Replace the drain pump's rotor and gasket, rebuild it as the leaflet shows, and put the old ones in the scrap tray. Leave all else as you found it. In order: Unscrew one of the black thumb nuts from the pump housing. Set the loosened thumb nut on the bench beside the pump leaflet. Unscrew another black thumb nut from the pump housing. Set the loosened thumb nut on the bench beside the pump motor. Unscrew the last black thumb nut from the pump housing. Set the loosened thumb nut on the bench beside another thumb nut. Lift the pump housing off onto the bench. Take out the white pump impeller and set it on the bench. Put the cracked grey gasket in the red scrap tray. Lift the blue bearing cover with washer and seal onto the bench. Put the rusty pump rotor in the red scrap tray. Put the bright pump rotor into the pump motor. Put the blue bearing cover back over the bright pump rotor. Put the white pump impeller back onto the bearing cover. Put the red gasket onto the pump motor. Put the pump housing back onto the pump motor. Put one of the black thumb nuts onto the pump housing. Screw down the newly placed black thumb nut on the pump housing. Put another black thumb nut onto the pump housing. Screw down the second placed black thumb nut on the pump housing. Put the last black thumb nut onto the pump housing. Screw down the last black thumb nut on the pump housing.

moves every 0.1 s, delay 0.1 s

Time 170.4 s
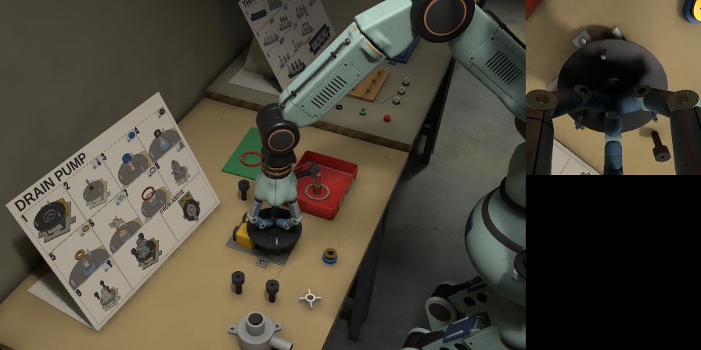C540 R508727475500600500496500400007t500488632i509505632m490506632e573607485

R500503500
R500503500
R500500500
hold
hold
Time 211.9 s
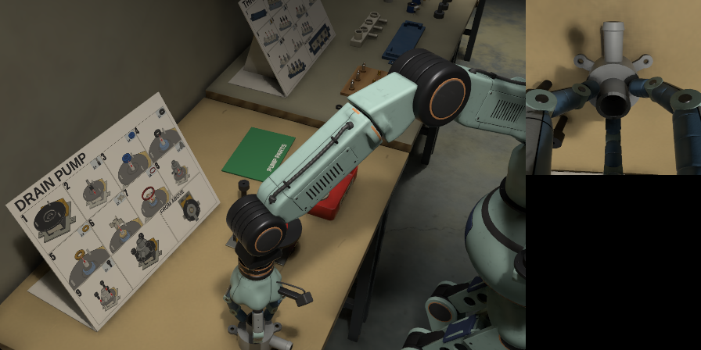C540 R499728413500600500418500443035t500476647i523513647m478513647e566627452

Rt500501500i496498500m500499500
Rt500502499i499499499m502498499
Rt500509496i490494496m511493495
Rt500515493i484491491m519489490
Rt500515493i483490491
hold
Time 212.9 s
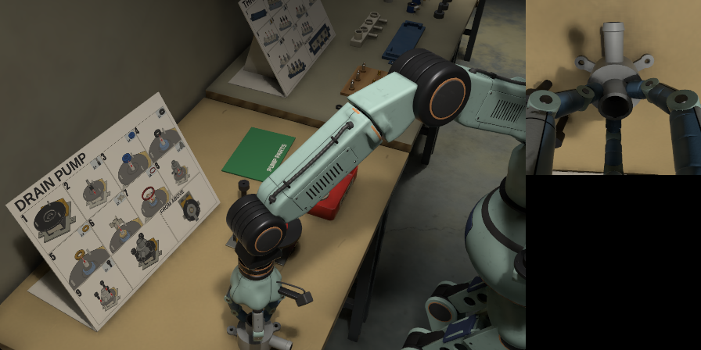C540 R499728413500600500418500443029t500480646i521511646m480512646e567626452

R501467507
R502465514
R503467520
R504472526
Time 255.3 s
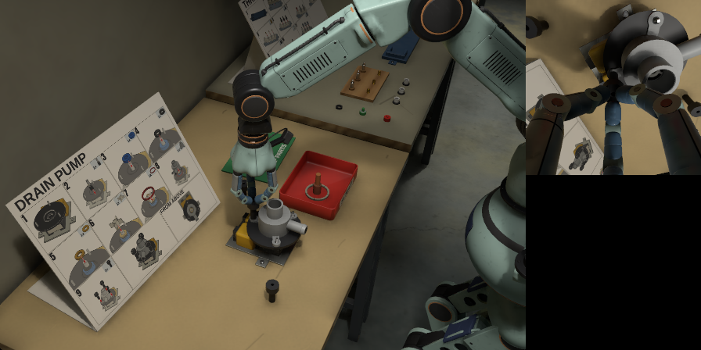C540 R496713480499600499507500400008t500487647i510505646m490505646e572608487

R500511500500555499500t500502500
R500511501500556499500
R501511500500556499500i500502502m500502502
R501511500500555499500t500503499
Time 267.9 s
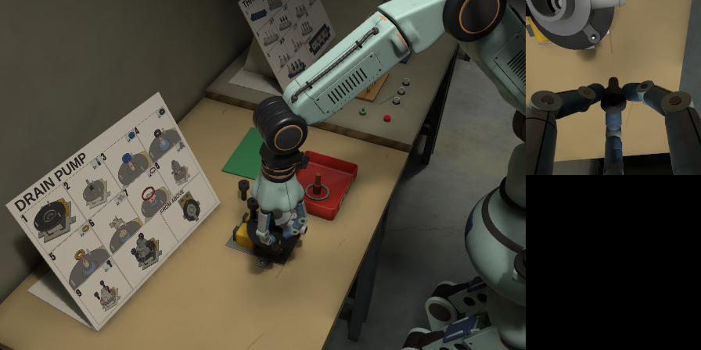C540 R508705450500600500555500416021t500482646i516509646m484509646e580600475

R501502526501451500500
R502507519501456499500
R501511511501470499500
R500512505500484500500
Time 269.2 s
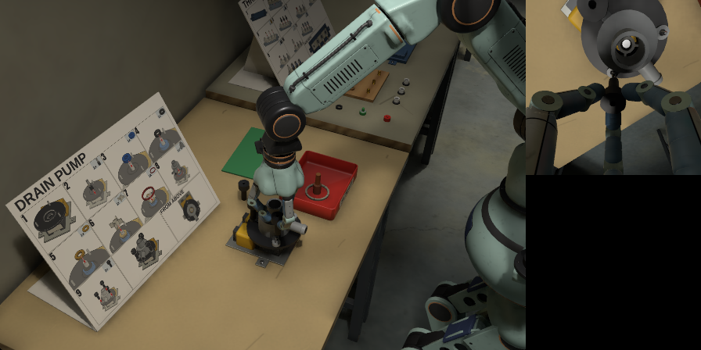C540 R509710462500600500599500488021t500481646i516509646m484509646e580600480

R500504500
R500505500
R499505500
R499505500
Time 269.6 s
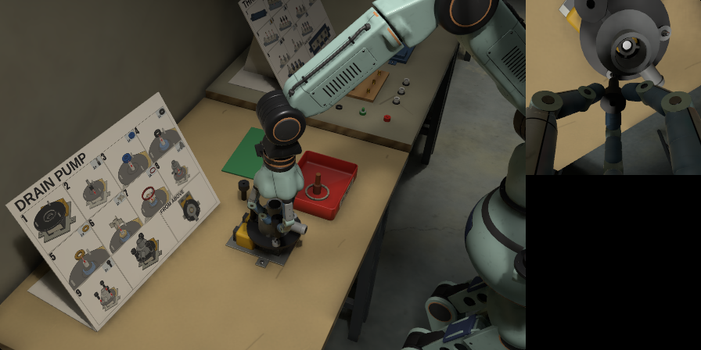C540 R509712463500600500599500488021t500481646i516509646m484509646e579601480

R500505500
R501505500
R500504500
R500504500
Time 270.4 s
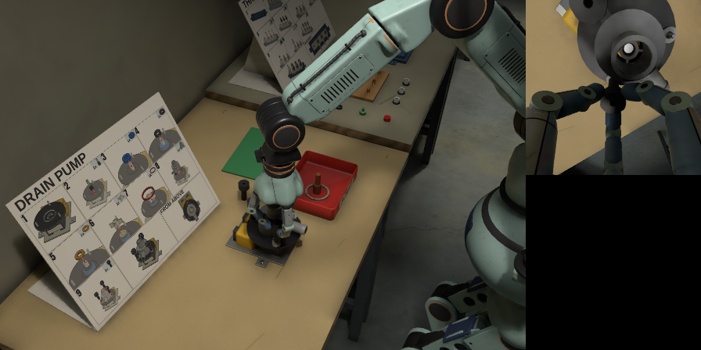C540 R509716463500600500599500488021t500481646i516509646m484509646e577602480

R500502500
R500503500
R500500500
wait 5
Rt500506498i492496497m507495497
Rt500499500i499500500m501500500
Rt500498500i502501500m498501500
Rt500498500
hold
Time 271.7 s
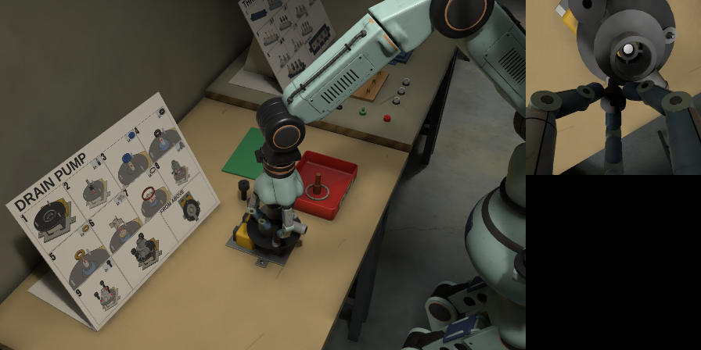C540 R509716463500600500599500488025t500479646i518510646m483510646e577602480

hold
R500497500
R500492500
R500489500
R500488500
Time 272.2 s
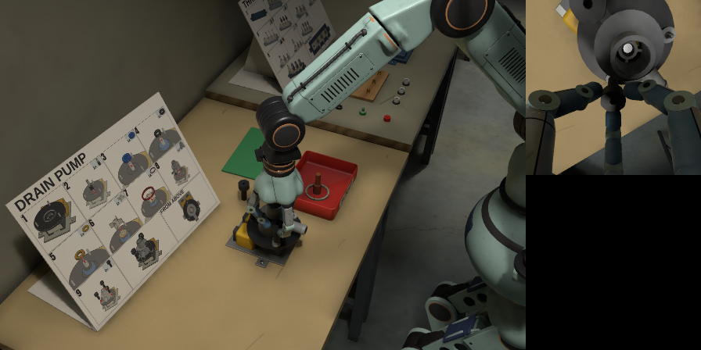C540 R509714463500600500599500488026t500479646i518510646m482510646e578602480

R500491499i501501500m499501500
Rt500499500
R500500500m498501500
hold
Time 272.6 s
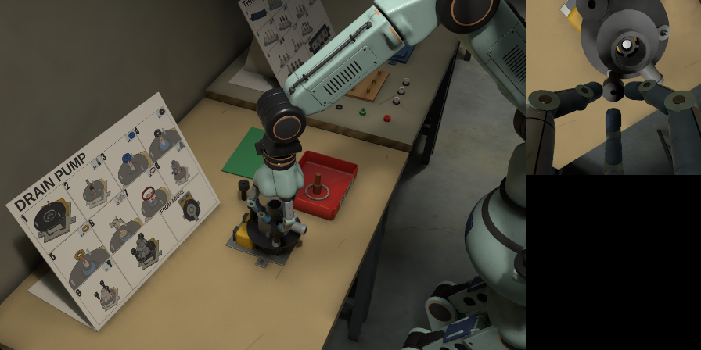C540 R509711463500600500599500488029t500478646i519511646m481511646e579601480

Rt500499500
Rt500510500i491495500m509495500
Rt500503499i497498499m503498499
Rt500503500i498499500m502499500
Rt500504500i497498500m504498500
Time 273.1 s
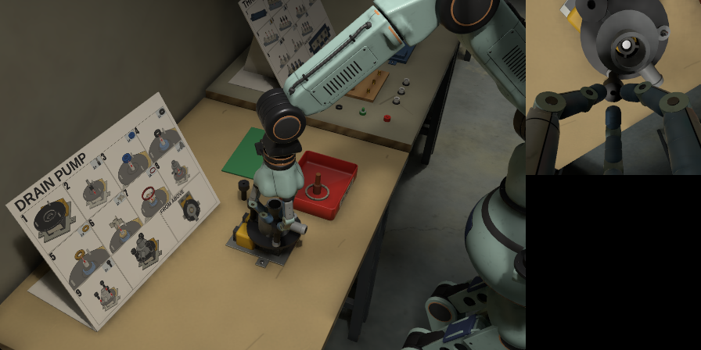C540 R509711463500600500599500488018t500483646i515508646m485509646e579601480

Rt500503501i498499501m502499501
Rt500504500i497498500m503498500
Rt500501500i499500500m501500500
Rt500504498i495497498m505497498
Rt500502500i497498500m503498500
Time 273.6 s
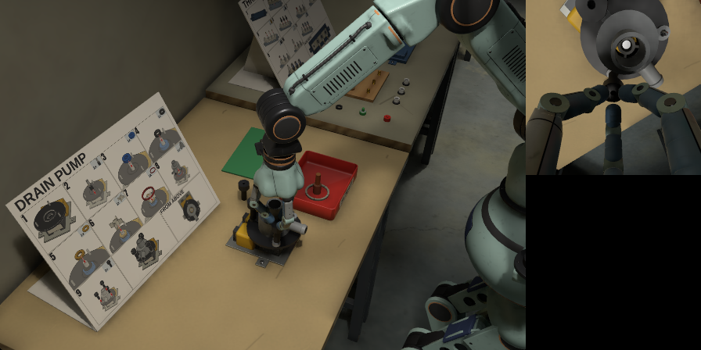C540 R509711463500600500599500488013t500486646i513507646m487508646e579601480

Rt500502499i497498499m503498499
Rt500505498i495497497m505497497
Rt500501500i499499500m501499500
R500504500t500503499i496498498m504498498
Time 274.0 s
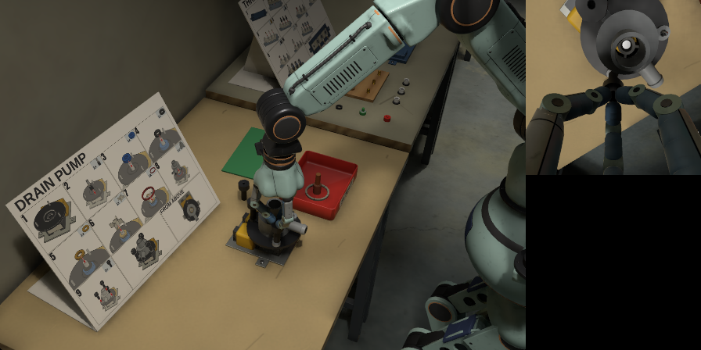C540 R509711463500600500599500488005t500490645i509505645m491505645e579601480

R500511500t500504498i493496497m507496497
R500512500500513500500t500498502i502502502m498501502
R501510500500536500500t500496503
R501510500500552500500t500497502i501501501m499500501
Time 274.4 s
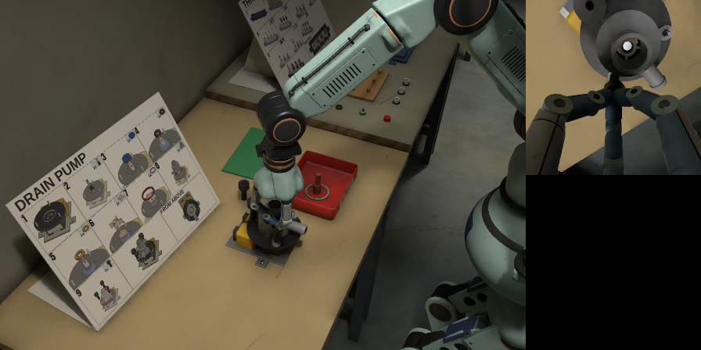C540 R508712463500600500598501481000t500492644i507504644m494504644e579601480

R501510500499558499500t500501500i496498499m503498499
R501510500499559499500t500503499i493496497m506496497
R501510500500558499500t500504498i493496496
R501510499500559499500m507496496
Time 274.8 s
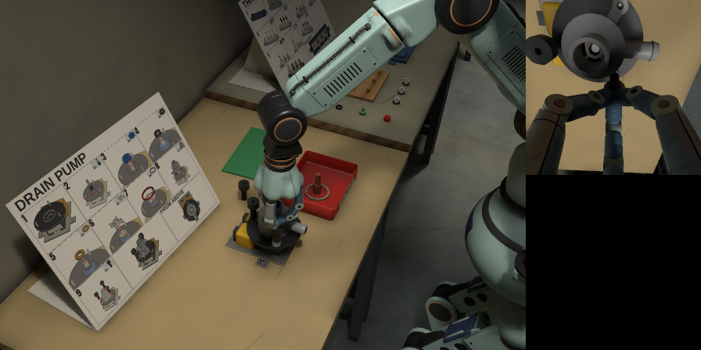C540 R508712463499600500554500416000t500492644i507504644m494504644e579601480

R501510499499559499500
R501509499499560499500
R501509499499559499500
R501509499499559499500
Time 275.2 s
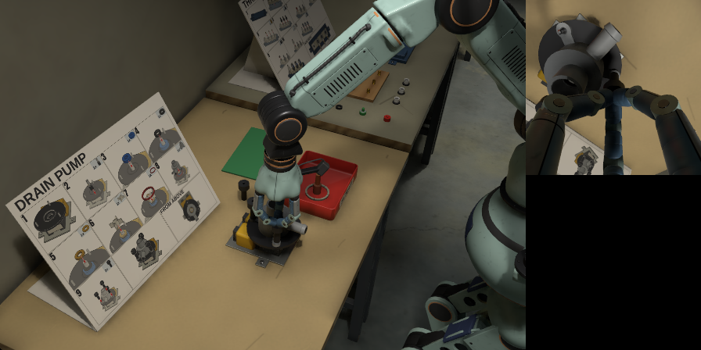C540 R509712463499600500470500405000t500492644i506503644m494503644e579601480

R501509499499558499500
R500509499500559499500
R500509499500559499500
R500509499499559500500
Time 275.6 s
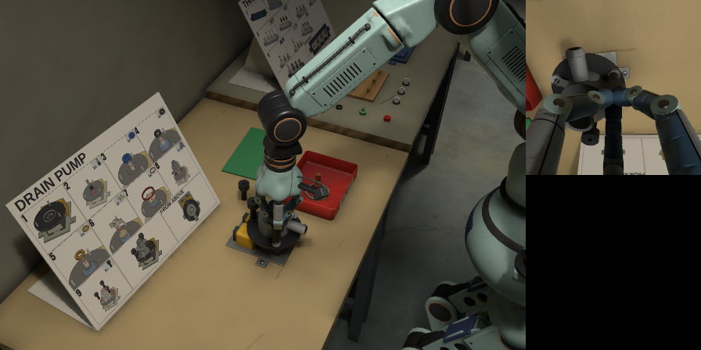C540 R509712463500600500408500462000t500492644i506503644m494503644e579601480

R500509499499559500500
R500509499500559500500
R500509499500559500500
R499509499500559500500
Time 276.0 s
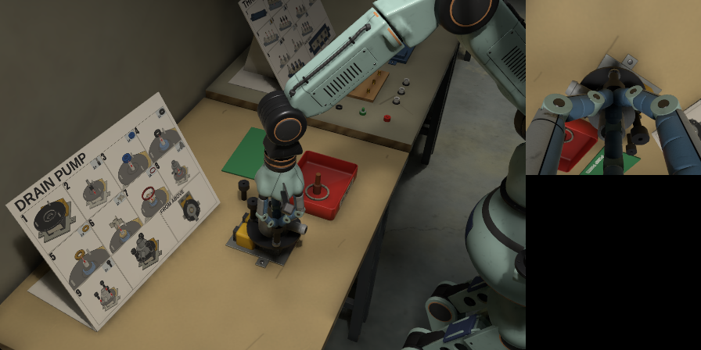C540 R509712463500600500411500546000t500492644i506503644m494504644e579601480

R499509499500559500500
R499509499500559500500
R499509500499559500500
R499509500500558500500
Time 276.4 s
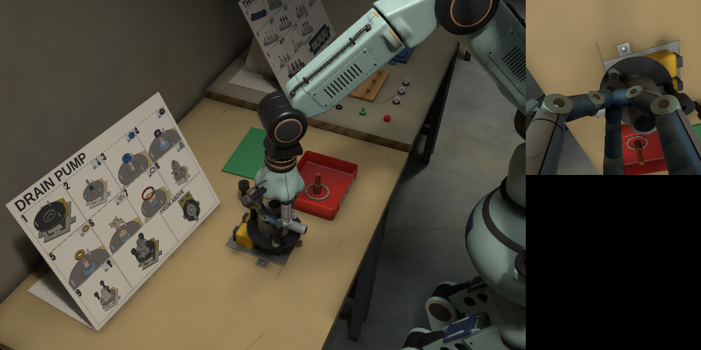C540 R509712463500600500479500598000t500493643i506503644m494504644e579601480

R499509500500559500500
R499509500500560500500
R500509500500559499500
R500505500500546499500
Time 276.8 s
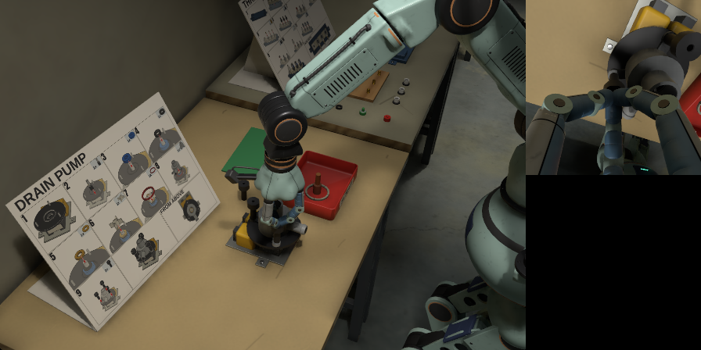C540 R509713462499600500561501579000t500493644i506503644m494504644e579601480

R500497501500522500500
R500494501
R500495500500501500500t500496503i504503503m496502503
hold
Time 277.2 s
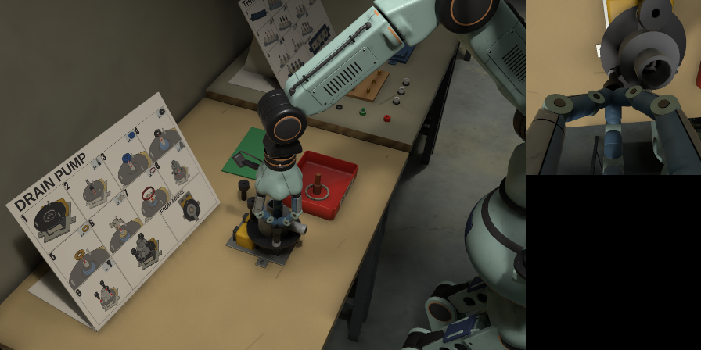C540 R509711463499600500588501548000t500492644i506503644m494503644e580600480

Rt500497502
hold
Rm499501500
R500500500500493500500
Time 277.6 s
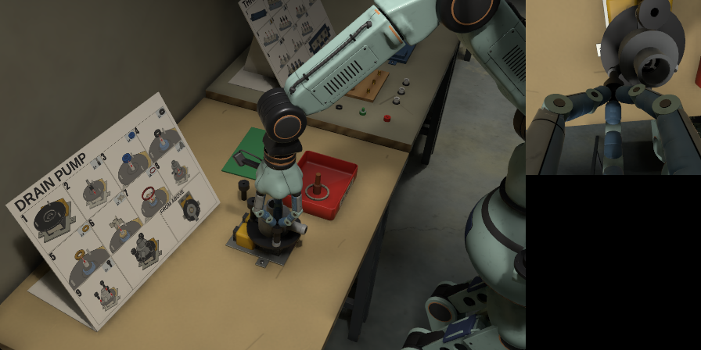C540 R509711463500600500588500548007t500489647i510506647m490505647e580600480

R500500500500470500500
R500500500500450500500
R500500500500442500500
R500500500500440500500
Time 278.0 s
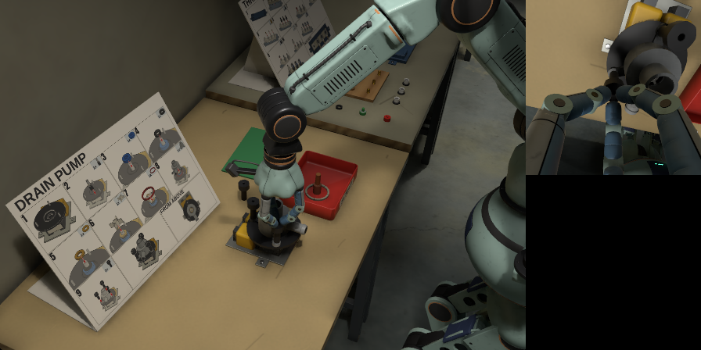C540 R509711463500600500553501585008t500488647i510506647m490506647e580600480

R500501500500440500500
R500501500500441500500
R500500500500440500500
R500500500500440499500
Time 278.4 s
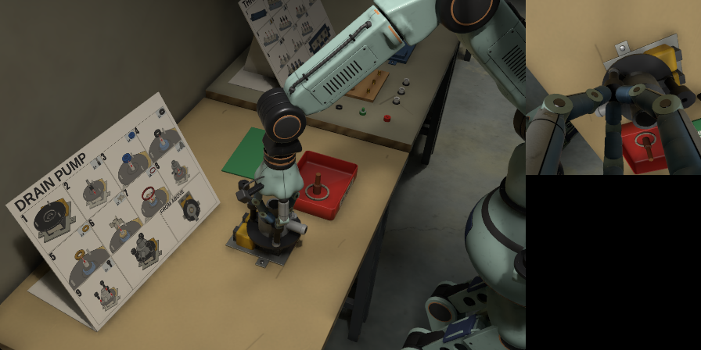C540 R509711463500600499467500594008t500488647i510506647m490506647e580600480

R500500500500440499500
R500501500500440500500
R500501500500440500500
R500500500500440500500
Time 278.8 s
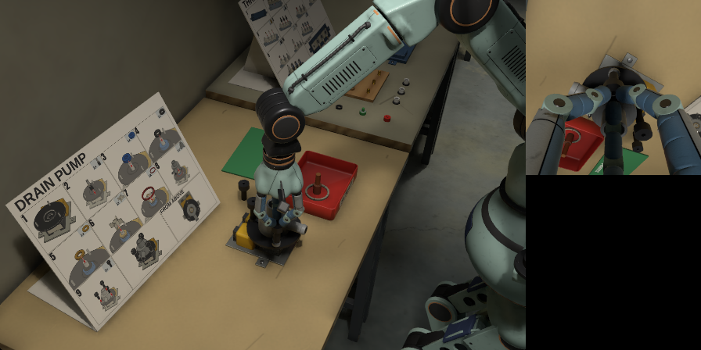C540 R509711463501600500406501533008t500488647i510506647m490506647e579601480

R500500500500440500500
R500500500500440500500
R500500500500440500500
R500500500500440500500
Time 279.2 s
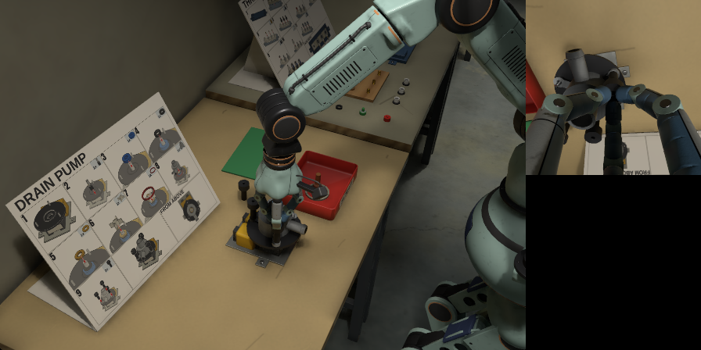C540 R509711463500600500422500438008t500488647i510506647m490506647e579601480

R500500500501440500500
R500500500501440500500
R500500500500441500500
R500500500500441500500
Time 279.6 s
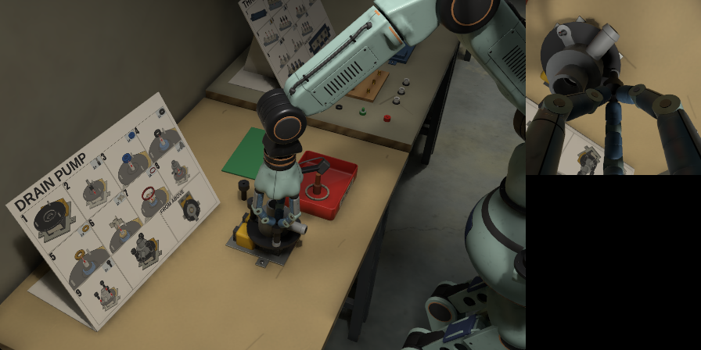C540 R509711463500600501489501401008t500488647i510506647m490506647e579600480

R500500500500440500500
R500500500500440500500
R500500500501441500500
R500500500501441500500
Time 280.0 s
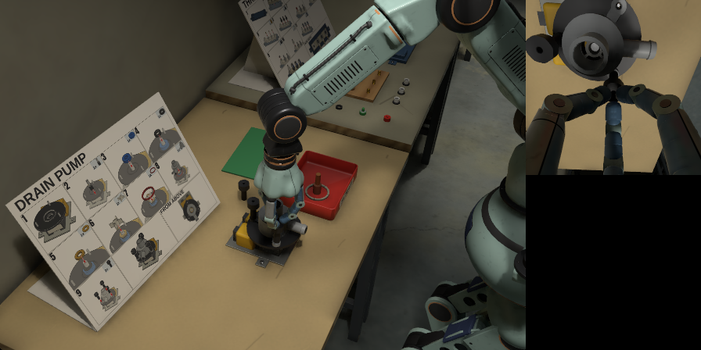C540 R509711463499600500570500429008t500488647i510506647m490506647e580600480

R500501500500440500500
R500503500500448500500
R501508500500470500500
R500512500500498500500
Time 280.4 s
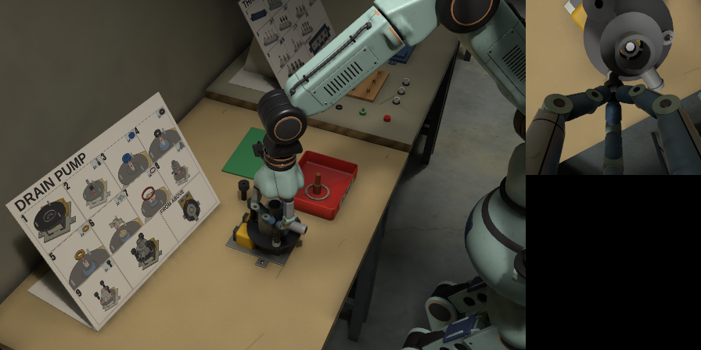C540 R509712463499600500600501500008t500488647i510506647m490506647e579600480

R500512500500528500500
R500511500500550499500
R500511500500559499500
R500511500500562500500t500501499
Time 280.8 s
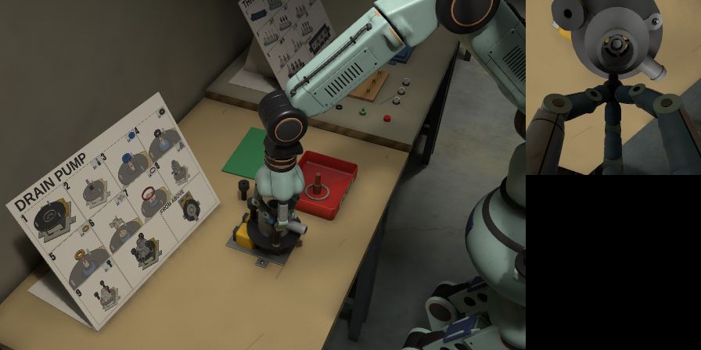C540 R509712463499600500589501455008t500487647i510505646m490505646e579601480

R500511500500561500500m500501502
R500511500500562500500t500502499
R500511501500561499500i500502502
R500511501500561499500
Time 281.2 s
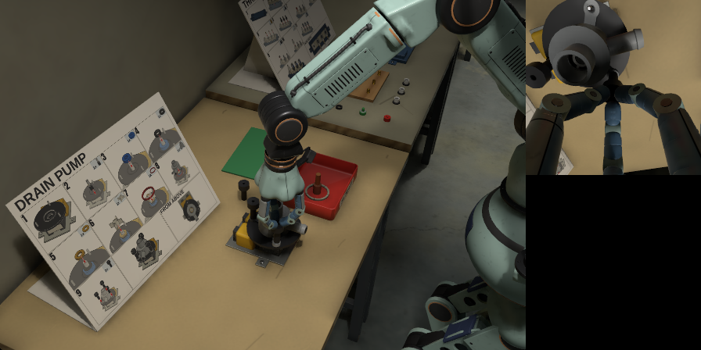C540 R509712462499600500520500402008t500487647i510504645m490505646e579601480

R500511501500562499500m499502502
R501511500500561499500t500503499i500503502
R501511500500561499500i500503503
R501511500500561499500
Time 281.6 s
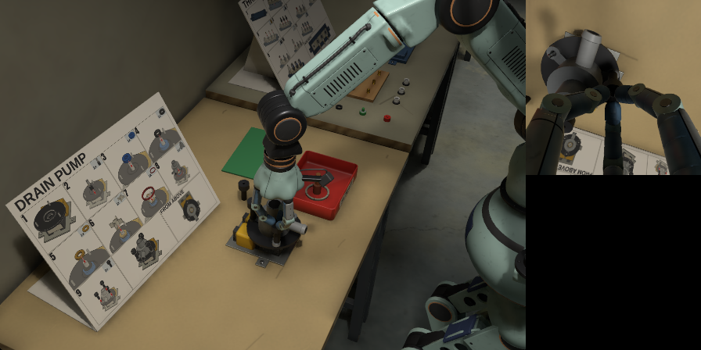C540 R509712463499600500436499423008t500487647i510505646m490505646e579601480

R501511500500561499500i500504503m499502503
R500511500500561498500m499503502
R500512500500561498500t500504498i501504502
R501512500500561499500i502505502
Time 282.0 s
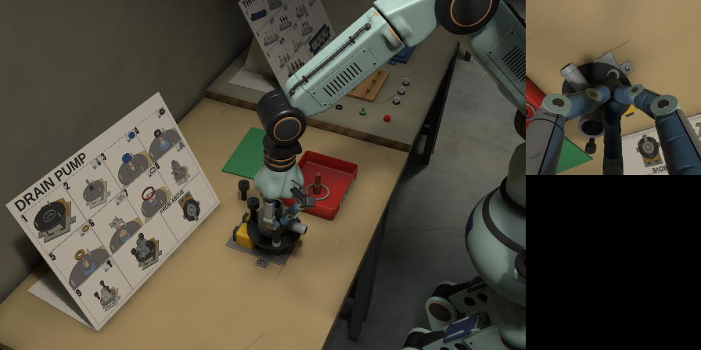C540 R509712463500600500400500502007t500487647i509504647m490505647e579601480

R501512500500561499500
R501512500500561499500
R500512500500562499500i502505502
R500512500499562499500
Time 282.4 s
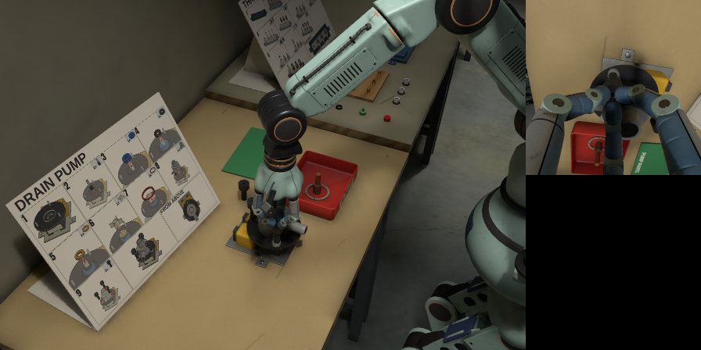C540 R509712463499600500439500579007t500488647i509505646m490506646e579601480

R500512500499561499500i503505502
R500512500499561499500
R500511500500561499500t500504499
R500511500500562499500
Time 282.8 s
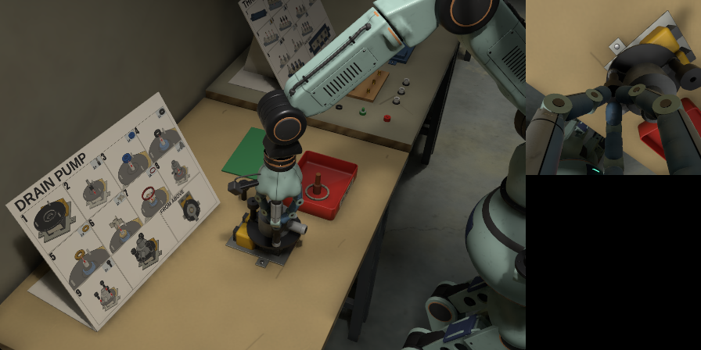C540 R509712463500600499524501597007t500489646i510506646m490507646e579601480

R500511500500561500500t500503499m499501503
R501509501500553500500
R501502501500531500500i502504503m498500503
R500497501t500499500
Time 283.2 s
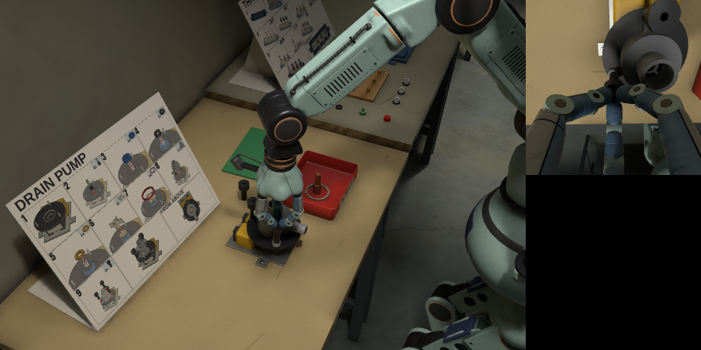C540 R509712463499600500586501551005t500491646i510506647m492506647e579601480

R500497500500503500500t500497501i502503502
R500498500i501500500m498500500
Ri499497498m500499498
Ri498496498m501499498
